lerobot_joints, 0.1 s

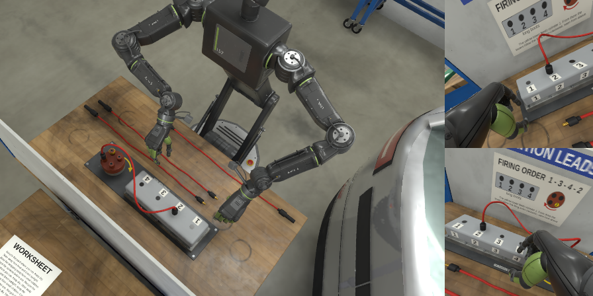R joints 73 22 -92 103 28 -67 102, 518 44 168, 12 35 -93, 99 -4 11, 23, tips 15 20 124, 15 74 125, 7 43 74, -10 40 66, -21 39 59. L joints 78 71 -102 100 54 -29 58, 525 338 125, 9 -22 -97, -100 -5 -8, 20, tips 15 -22 124, 15 -71 126, 7 -44 74, -10 -40 66, -21 -39 59. Torso joints 470. Base. Camera 962 505 1369, -45 -23 -86, -63 77 12
{"right_j1.pos": 73.4, "right_j2.pos": 22.2, "right_j3.pos": -91.6, "right_j4.pos": 103.4, "right_j5.pos": 28.1, "right_j6.pos": -66.8, "right_j7.pos": 101.6, "right_grip.pos": 24, "right_thumb_x.pos": 15.0, "right_thumb_y.pos": 20.4, "right_thumb_z.pos": 123.8, "right_index_x.pos": 15.2, "right_index_y.pos": 73.5, "right_index_z.pos": 125.1, "right_middle_x.pos": 6.6, "right_middle_y.pos": 43.2, "right_middle_z.pos": 73.8, "right_ring_x.pos": -9.7, "right_ring_y.pos": 40.2, "right_ring_z.pos": 65.8, "right_little_x.pos": -21.2, "right_little_y.pos": 38.6, "right_little_z.pos": 59.4, "left_j1.pos": 78.0, "left_j2.pos": 70.8, "left_j3.pos": -102.0, "left_j4.pos": 100.1, "left_j5.pos": 53.5, "left_j6.pos": -28.9, "left_j7.pos": 58.2, "left_grip.pos": 21, "left_thumb_x.pos": 15.3, "left_thumb_y.pos": -22.2, "left_thumb_z.pos": 124.3, "left_index_x.pos": 15.5, "left_index_y.pos": -71.3, "left_index_z.pos": 125.7, "left_middle_x.pos": 6.7, "left_middle_y.pos": -43.9, "left_middle_z.pos": 74.3, "left_ring_x.pos": -9.8, "left_ring_y.pos": -40.2, "left_ring_z.pos": 66.2, "left_little_x.pos": -21.3, "left_little_y.pos": -38.8, "left_little_z.pos": 59.5, "t1.pos": 469.6, "forward.pos": 0.0, "left.pos": 0.0, "turn_left.pos": 0.0}

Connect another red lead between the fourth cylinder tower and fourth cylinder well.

{"right_j1.pos": 76.4, "right_j2.pos": 27.7, "right_j3.pos": -94.7, "right_j4.pos": 107.1, "right_j5.pos": 30.7, "right_j6.pos": -68.7, "right_j7.pos": 95.6, "right_grip.pos": 24, "right_thumb_x.pos": 14.8, "right_thumb_y.pos": 20.3, "right_thumb_z.pos": 123.8, "right_index_x.pos": 15.1, "right_index_y.pos": 73.6, "right_index_z.pos": 125.1, "right_middle_x.pos": 6.6, "right_middle_y.pos": 43.3, "right_middle_z.pos": 73.4, "right_ring_x.pos": -9.8, "right_ring_y.pos": 40.1, "right_ring_z.pos": 65.5, "right_little_x.pos": -20.7, "right_little_y.pos": 38.7, "right_little_z.pos": 58.7, "left_j1.pos": 77.4, "left_j2.pos": 68.3, "left_j3.pos": -100.8, "left_j4.pos": 104.8, "left_j5.pos": 42.4, "left_j6.pos": -38.2, "left_j7.pos": 65.1, "left_grip.pos": 21, "left_thumb_x.pos": 15.5, "left_thumb_y.pos": -22.6, "left_thumb_z.pos": 125.0, "left_index_x.pos": 15.4, "left_index_y.pos": -71.4, "left_index_z.pos": 125.7, "left_middle_x.pos": 6.6, "left_middle_y.pos": -43.9, "left_middle_z.pos": 74.4, "left_ring_x.pos": -9.9, "left_ring_y.pos": -40.3, "left_ring_z.pos": 65.5, "left_little_x.pos": -20.6, "left_little_y.pos": -38.9, "left_little_z.pos": 59.1, "t1.pos": 469.8, "forward.pos": -0.1, "left.pos": 0.2, "turn_left.pos": 0.0}
